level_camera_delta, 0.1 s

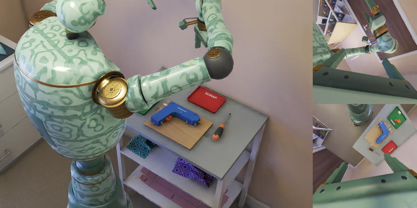R 173 959 1238, -1 100 -1, -30 1 95, 110. L 31 763 1322, 40 33 -85, 74 -66 9, 110. Base. Camera 1514, 0 70 71, 100 0 0

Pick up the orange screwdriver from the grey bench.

R500500500 L492514523529508485500 B500500500
